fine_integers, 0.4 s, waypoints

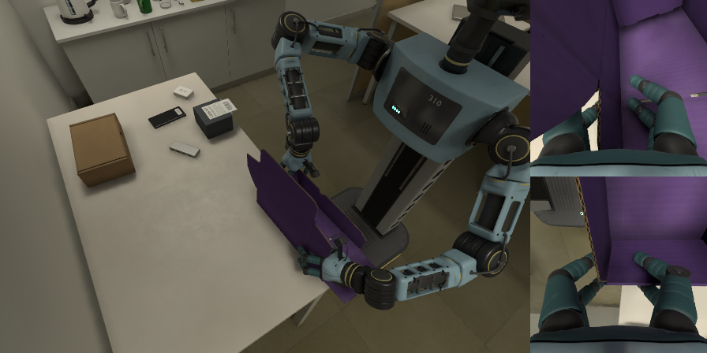R 424 -120 860, -4 -9 -100, 100 5 -4, 40, tips 19 -30 131, 19 27 130, -19 29 131, -19 -24 130. L 537 110 835, 21 -83 -52, -95 -4 -32, 26, tips 19 21 131, 19 -21 132, -19 -21 131, -19 21 131. Base. Camera 826 298 1618, -34 -49 -80, -84 54 3
42392,-12045,85955,21397,22503,-1402,4045,1890,-2963,13108,1857,2702,13031,-1857,2934,13075,-1857,-2445,13031,53734,10999,83499,15871,-18117,12064,2572,1857,2114,13102,1857,-2078,13156,-1857,-2112,13142,-1857,2128,13101,0,0,0

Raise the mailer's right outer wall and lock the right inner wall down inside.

42777,-12340,85400,20563,22762,-2427,1551,1901,-1849,12830,1857,1282,12683,-1857,1299,12702,-1857,-1216,12663,53713,10902,82271,15884,-18143,12025,2169,1857,2061,13112,1857,-1623,13030,-1857,-2101,13147,-1857,4840,13381,8,2,1
